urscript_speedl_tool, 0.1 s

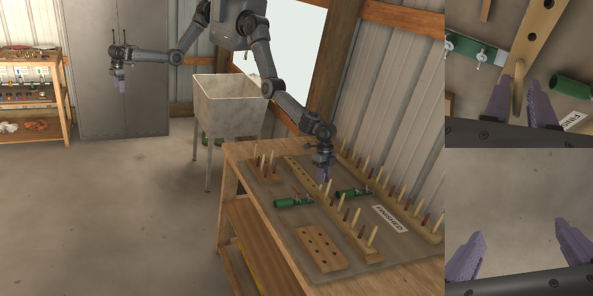R -551 700 1812, 0 100 0, 54 0 -84, 94. L 492 763 1099, 12 97 -22, 87 0 49, 26. Base. Camera 870, 4 50 86, 100 -9 0

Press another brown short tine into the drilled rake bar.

speedl(in_tool([0.000, 0.000, 0.000, 0.00, 0.00, 0.00]), a=5) # right
rq_move(0) # right
speedl(in_tool([-0.017, -0.001, -0.059, 0.00, 0.00, 0.00]), a=5) # left
rq_move(185) # left
set_base([0.000, 0.000, 0.00])
